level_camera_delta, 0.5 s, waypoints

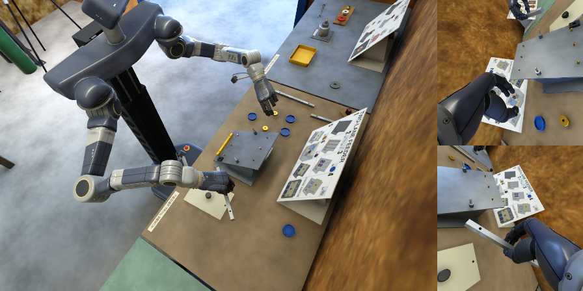R -58 826 324, 22 96 -14, 95 -19 24, 7, tips 14 35 124, 23 57 126, 6 57 125, -10 43 56, -22 42 51. L 149 825 691, 42 87 -27, 0 29 96, 30, tips 15 -24 124, 24 -69 125, 6 -70 125, -10 -40 66, -22 -39 60. Base. Camera 1008, -8 84 53, 100 10 0

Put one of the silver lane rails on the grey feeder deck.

R504488629474448494493t502518494i499491497m500493497r500500501l500500500 L500500500t500500500i500500500m501500500r500500499l500500501 B500500500
